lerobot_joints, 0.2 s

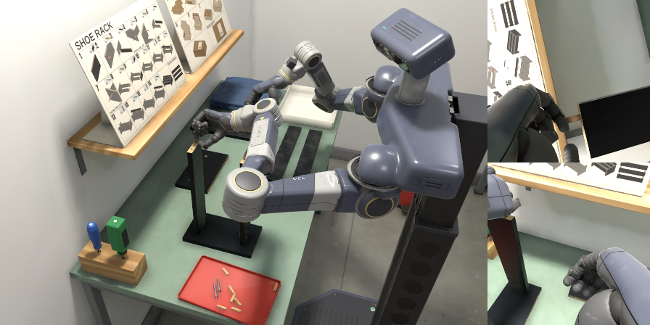R joints 45 69 -42 118 69 -99 64, 442 -118 372, 0 50 -87, 100 -1 -1, 50, tips 15 14 125, 21 79 125, 4 79 126, -12 80 122, -28 82 109. L joints 25 98 -83 104 32 -85 16, 578 90 379, 62 59 -52, -71 70 -6, 6, tips 18 -32 106, 18 -63 107, 7 -44 74, -10 -40 66, -22 -39 60. Torso joints 612. Base. Camera 138 1000 1093, 24 -75 -62, -95 -31 0
{"right_j1.pos": 44.9, "right_j2.pos": 69.2, "right_j3.pos": -42.5, "right_j4.pos": 118.4, "right_j5.pos": 69.0, "right_j6.pos": -98.7, "right_j7.pos": 63.6, "right_grip.pos": 52, "right_thumb_x.pos": 14.8, "right_thumb_y.pos": 14.2, "right_thumb_z.pos": 124.5, "right_index_x.pos": 21.1, "right_index_y.pos": 79.3, "right_index_z.pos": 125.2, "right_middle_x.pos": 4.0, "right_middle_y.pos": 79.1, "right_middle_z.pos": 125.6, "right_ring_x.pos": -12.3, "right_ring_y.pos": 79.8, "right_ring_z.pos": 121.7, "right_little_x.pos": -27.6, "right_little_y.pos": 81.9, "right_little_z.pos": 109.3, "left_j1.pos": 24.9, "left_j2.pos": 98.0, "left_j3.pos": -83.2, "left_j4.pos": 104.3, "left_j5.pos": 32.1, "left_j6.pos": -85.3, "left_j7.pos": 16.0, "left_grip.pos": 7, "left_thumb_x.pos": 17.5, "left_thumb_y.pos": -31.7, "left_thumb_z.pos": 106.0, "left_index_x.pos": 17.8, "left_index_y.pos": -62.6, "left_index_z.pos": 107.1, "left_middle_x.pos": 6.7, "left_middle_y.pos": -43.8, "left_middle_z.pos": 74.3, "left_ring_x.pos": -10.1, "left_ring_y.pos": -40.3, "left_ring_z.pos": 66.2, "left_little_x.pos": -21.6, "left_little_y.pos": -38.8, "left_little_z.pos": 59.7, "t1.pos": 612.1, "forward.pos": 0.0, "left.pos": 0.0, "turn_left.pos": 0.0}

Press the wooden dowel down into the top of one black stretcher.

{"right_j1.pos": 44.8, "right_j2.pos": 69.3, "right_j3.pos": -42.6, "right_j4.pos": 117.9, "right_j5.pos": 69.0, "right_j6.pos": -98.6, "right_j7.pos": 63.4, "right_grip.pos": 52, "right_thumb_x.pos": 15.5, "right_thumb_y.pos": 14.5, "right_thumb_z.pos": 124.5, "right_index_x.pos": 21.1, "right_index_y.pos": 79.5, "right_index_z.pos": 125.2, "right_middle_x.pos": 4.1, "right_middle_y.pos": 79.2, "right_middle_z.pos": 125.6, "right_ring_x.pos": -12.8, "right_ring_y.pos": 79.2, "right_ring_z.pos": 121.4, "right_little_x.pos": -27.6, "right_little_y.pos": 82.1, "right_little_z.pos": 109.3, "left_j1.pos": 24.6, "left_j2.pos": 96.7, "left_j3.pos": -85.0, "left_j4.pos": 103.9, "left_j5.pos": 31.4, "left_j6.pos": -84.7, "left_j7.pos": 16.3, "left_grip.pos": 7, "left_thumb_x.pos": 17.6, "left_thumb_y.pos": -31.6, "left_thumb_z.pos": 106.0, "left_index_x.pos": 18.0, "left_index_y.pos": -62.8, "left_index_z.pos": 107.7, "left_middle_x.pos": 6.6, "left_middle_y.pos": -43.9, "left_middle_z.pos": 74.0, "left_ring_x.pos": -10.2, "left_ring_y.pos": -40.4, "left_ring_z.pos": 66.0, "left_little_x.pos": -21.2, "left_little_y.pos": -39.3, "left_little_z.pos": 59.3, "t1.pos": 611.3, "forward.pos": 0.0, "left.pos": -0.1, "turn_left.pos": 0.0}
